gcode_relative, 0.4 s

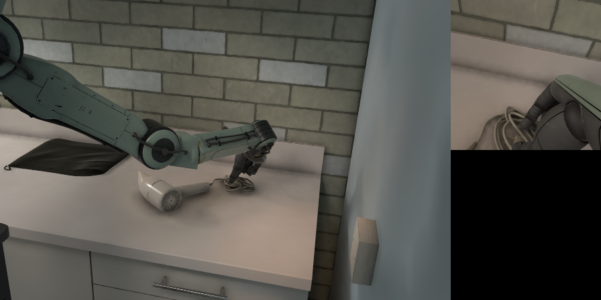R 734 -331 47, 7 42 -91, 99 -17 0, 11, tips 19 35 149, 21 77 150, 8 52 89, -13 48 79. Camera -589 -576 671, 91 19 -37, 23 -97 4

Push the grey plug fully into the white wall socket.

G91 G1 X2.8 Y4.4 Z-15.6 A-0.1 B-0.4 C3.0 S10.5
